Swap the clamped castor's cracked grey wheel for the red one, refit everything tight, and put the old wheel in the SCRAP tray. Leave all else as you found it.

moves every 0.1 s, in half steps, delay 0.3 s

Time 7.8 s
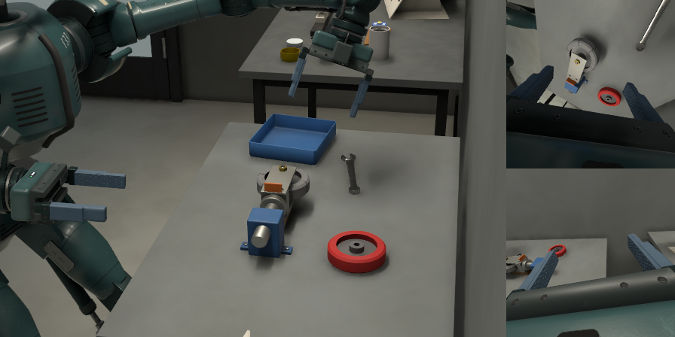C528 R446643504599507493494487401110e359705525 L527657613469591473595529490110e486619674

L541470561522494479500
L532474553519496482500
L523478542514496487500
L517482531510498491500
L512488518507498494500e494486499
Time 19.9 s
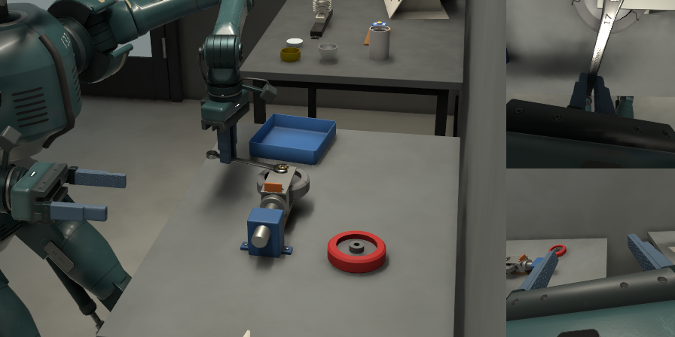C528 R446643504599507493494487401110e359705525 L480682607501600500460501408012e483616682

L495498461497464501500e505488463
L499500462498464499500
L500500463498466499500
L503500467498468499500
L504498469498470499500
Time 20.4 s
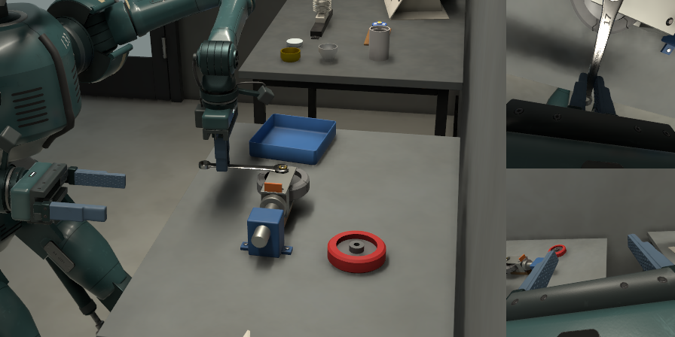C528 R446643504599507493494487401110e359705525 L478682599500600501489501401012e485614673

L505498478498478499500
L504500486498486499500
L503500493
L503500497501498498500
hold
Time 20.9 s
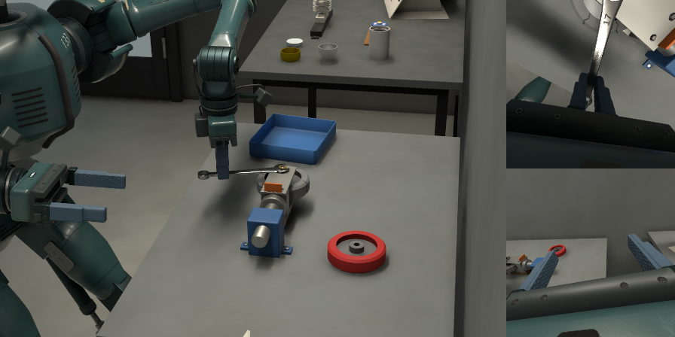C528 R446643504599507493494487401110e359705525 L478682591500600500515500401012e485613665

hold
L489498495
L479494489
L477484488
L483474493500500500500
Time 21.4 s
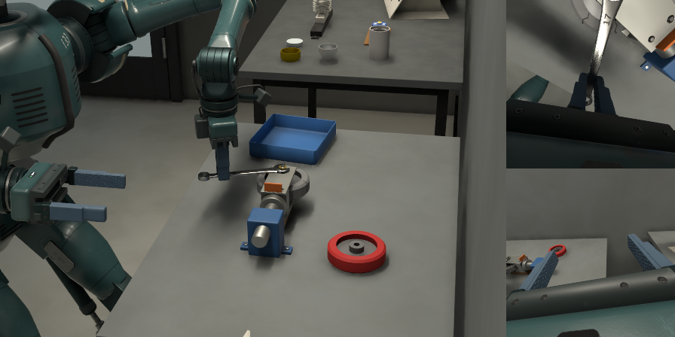C528 R446643504599507493494487401110e359705525 L478682591500600500517500401012e486613664

L502462501500494500500
L522456509500486500500
L544460519500474500500
L557472524500466500500
L564484527500464500500
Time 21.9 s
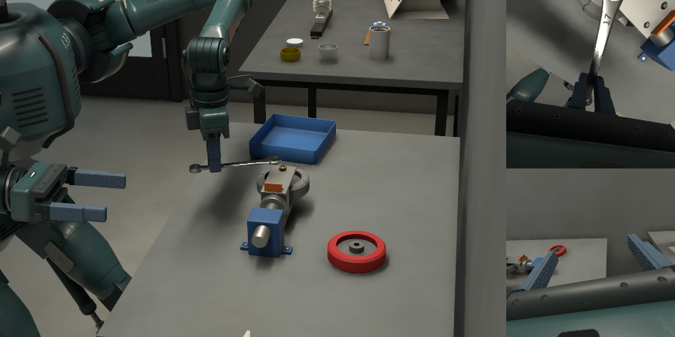C528 R446643504599507493494487401110e359705525 L475676589501600500520500402012e485610663

L564492527500464500500
L566498528500462500500e497500523
L564502527501462498500e497500518
L564506527501464498500e498504514
L564508527500464500500
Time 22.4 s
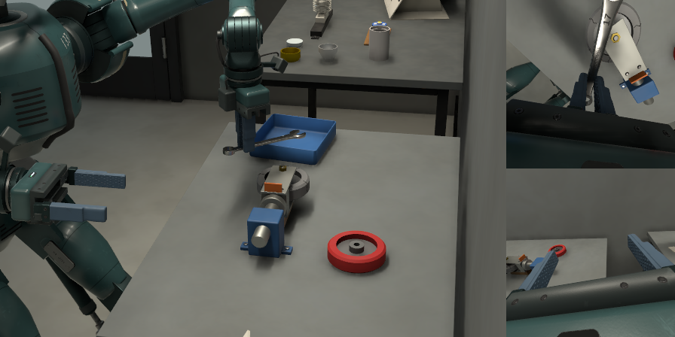C528 R446643504599507493494487401110e359705525 L491670596500600500549500413012e484609670

L564510527500464500500
L564514527501464498500
L564518527501462498500
L566520528500462500500
L566522528500464500500
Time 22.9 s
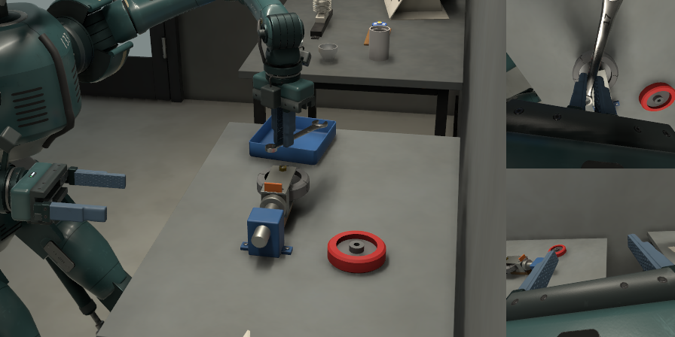C528 R446643504599507493494487401110e359705525 L508672603500600500576500435012e483610674

L564526527501464498500
L563532527501464498500
L563538527501464498500
L564548527501462498500
L563558527501464498500
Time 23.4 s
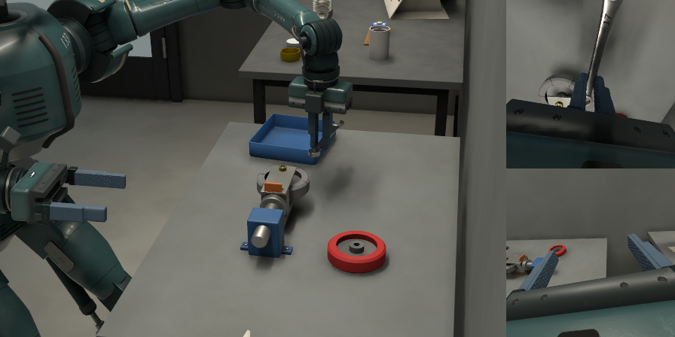C528 R446643504599507493494487401110e359705525 L526679611500600500594500465012e485615674

L548572520500472500500
L530574515500482500500
L517560507
L506540502501498498500
L500526500
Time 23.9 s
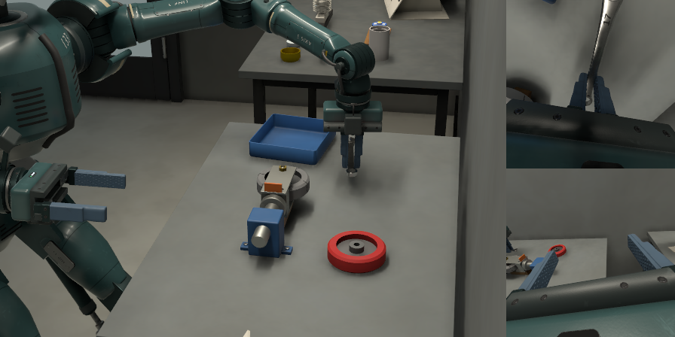C528 R446643504599507493494487401110e359705525 L541694617500600500600500495012e487623669

L498518499
hold
L498508499
hold
hold
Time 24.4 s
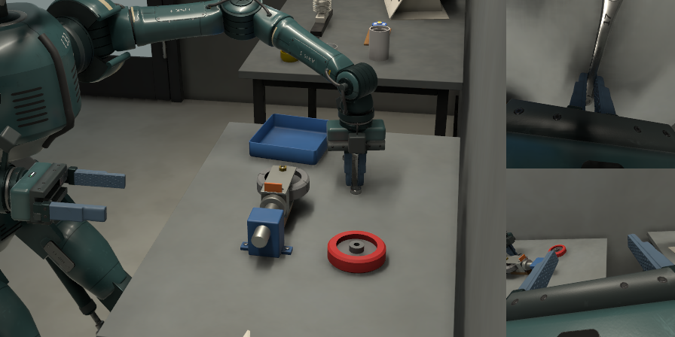C528 R446643504599507493494487401110e359705525 L542703618501600500600499497012e488629667

L500504500
L501500498500500500525
hold
L498500499
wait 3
L500498500
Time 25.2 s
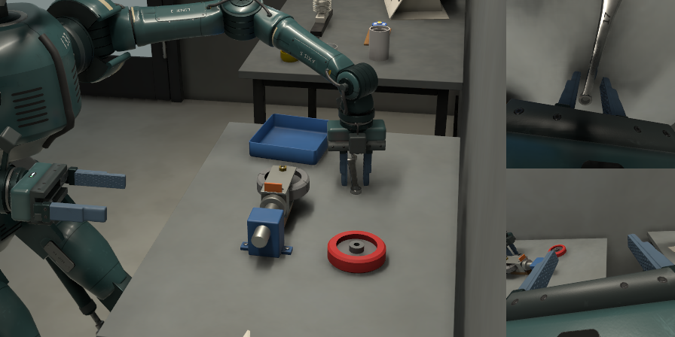C528 R446643504599507493494487401110e359705525 L542703617501600500600499497036e488629667

L500486500
L500472500500502500485
L496458498498510499500
L491452496496520500500e494468515
L487454495496528498500e495474517
L484464491494534498500e493480521
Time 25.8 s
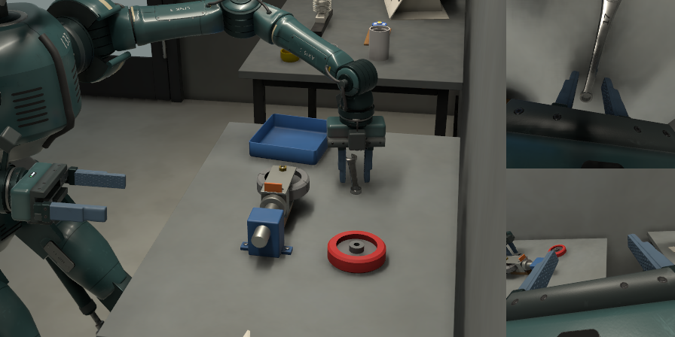C528 R446643504599507493494487401110e359705525 L542700618501600500600499496032e488627667

L482474492494538498500e496488520
L482476492494538498500
L482480490495538496500
L483482493495538496500
L483484493495538496500
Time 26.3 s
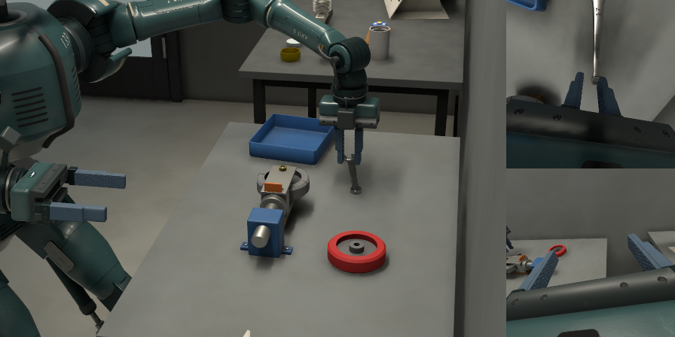C528 R446643504599507493494487401110e359705525 L539689616502600495595497470022e486622672

L483486493493536495500
L482488490493536495500
L482488492496536494500
L483488493496536494500
L483490493496536494500
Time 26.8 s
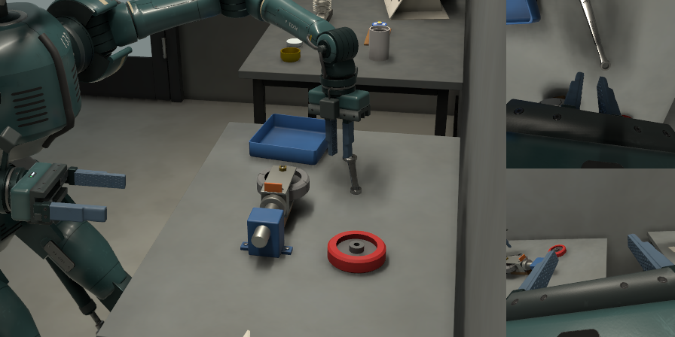C528 R446643504599507493494487401110e359705525 L534684614504599490579491439022e485620678

L483490493494538493500
L482490490495538491500
L482490492497536492500
L482490492497536492500
L483492493497536492500
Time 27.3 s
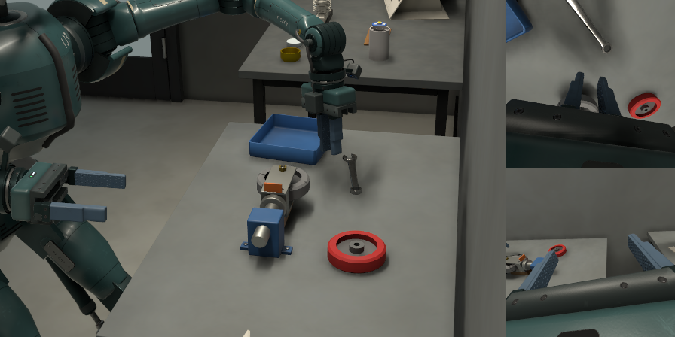C528 R446643504599507493494487401110e359705525 L529681612505599484553484417022e484620682

L483492493495536491500
L482492492496536490500e495496513
L482492490496536490500e496496509
L482492492498536490500e495500511
L483494493498536490500e495502511
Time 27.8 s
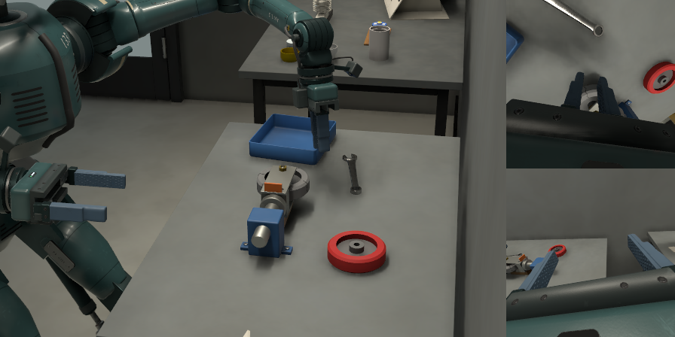C528 R446643504599507493494487401110e359705525 L525679610507597479520478405022e482621686

L483494493497536488500e495500511
L483494493497536488500
L482494492497536488500
L482494490497536488500
L482494492498534488500
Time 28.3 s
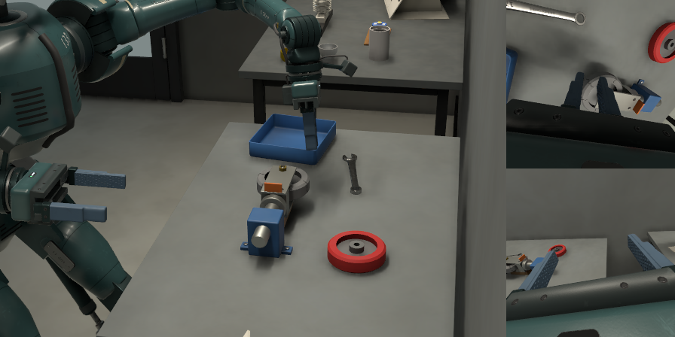C528 R446643504599507493494487401110e359705525 L520677608509596473485475404022e481620689

L483494493498534488500
L483494493497536486500
L483494493497536486500
L482496492497534486500
L482496492497534486500
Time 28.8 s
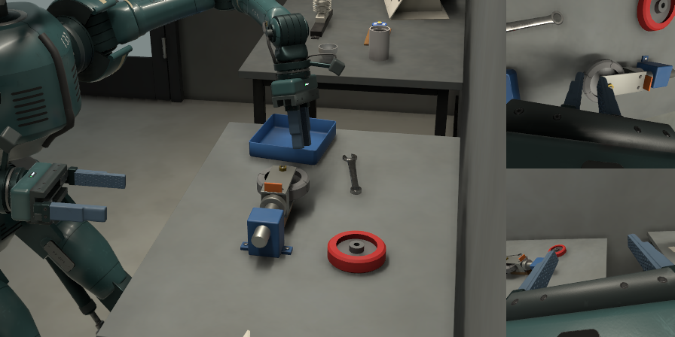C528 R446643504599507493494487401110e359705525 L515675606510594468452477415022e480621692

L482496492498534484500
L482494490498534484500
L483496493498534484500
L483496493500534485500
L483496493500534485500e496494505
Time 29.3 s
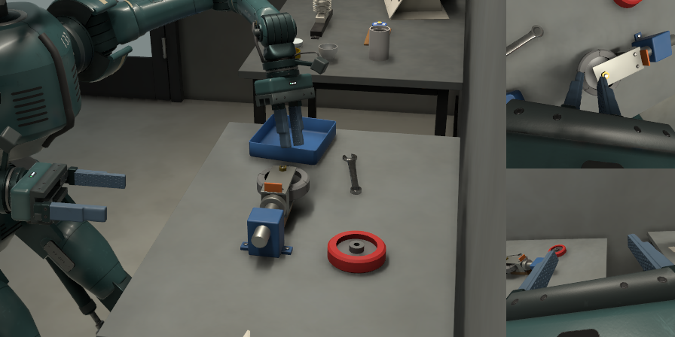C528 R446643504599507493494487401110e359705525 L510674604512592462424484436022e478622695

L484496491498532484500
L487496495499524487500
L491498496499516491500
L494500498500508496500
hold
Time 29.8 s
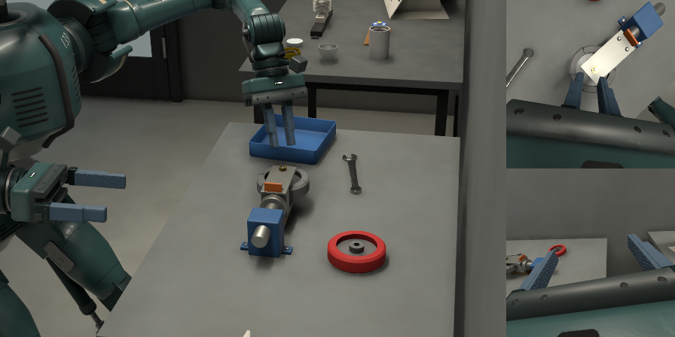C528 R446643504599507493494487401110e359705525 L506673601513590458407497463022e477622697

hold
L501502498504504502500
L502504496511508500500
L502506494517512501500
L501508492522516500500
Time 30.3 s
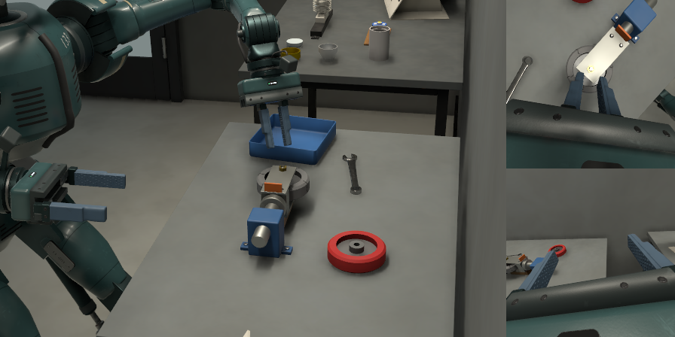C528 R446643504599507493494487401110e359705525 L505673601514589457404501471022e477622697

L502510490526520500500
L502510490528522501500
L503508493527522503500
L503508493526520505500
L503510493526520505500
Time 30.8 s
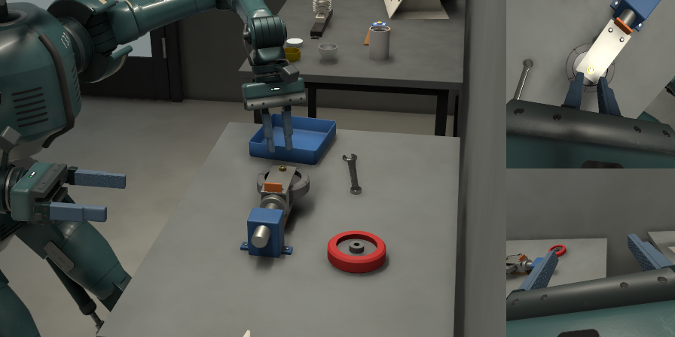C528 R446643504599507493494487401110e359705525 L505675599509595470402504483022e481620688

L501510492524520506500
L501510494520516504500
L502512494514512504500
L502520496
L500526500502502501500
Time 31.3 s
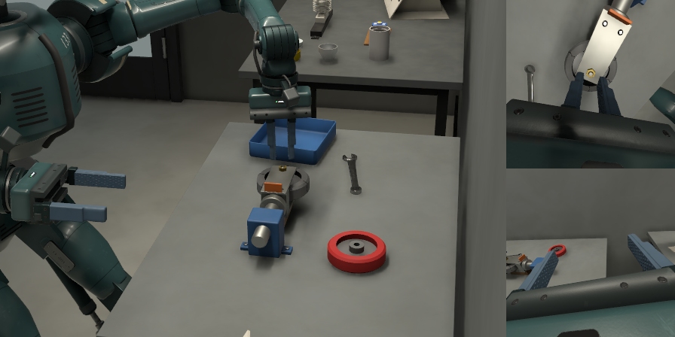C528 R446643504599507493494487401110e359705525 L506677597501600493400502503022e485617674

L500524500
L500518500
L500510500
hold
hold
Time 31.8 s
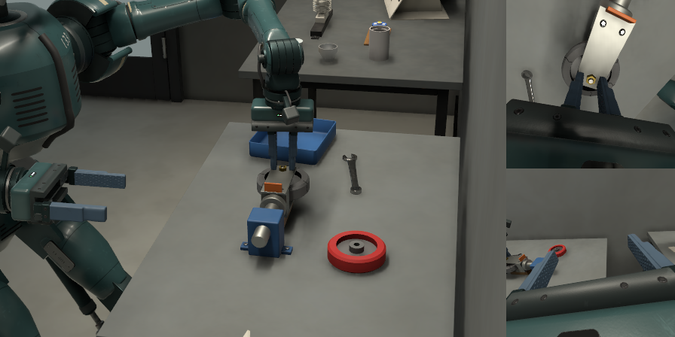C528 R446643504599507493494487401110e359705525 L506682596499600500400499509022e487619669

L500502500
L500498500502500501477
hold
L500498500500500500500
hold
L502498501500496500500
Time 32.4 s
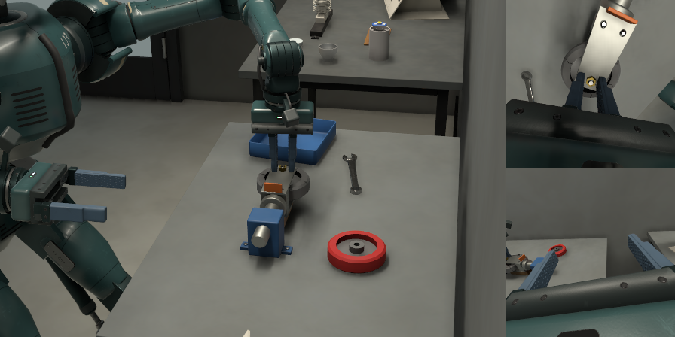C528 R446643504599507493494487401110e359705525 L506682596500600500400500509015e487619669

L502498501500474500500
L502498501500446500500e497488501
L502498501500418500500
L502498501500398500500
L502498501503390499500
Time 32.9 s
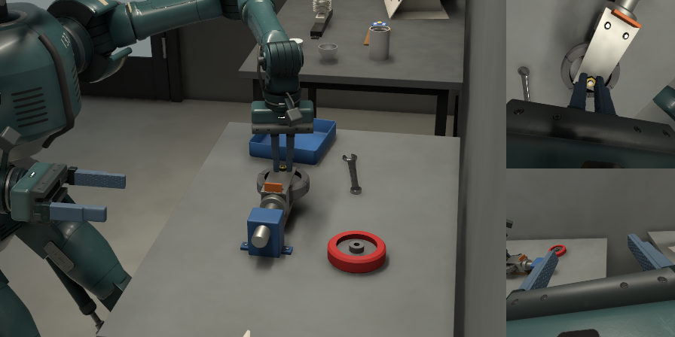C528 R446643504599507493494487401110e359705525 L506682596499600500400499496012e487619669

L502498501502388501500
L502498501500388500500e496484498
L502498501501388498500
L502498501501388498500
L502498501500388500500
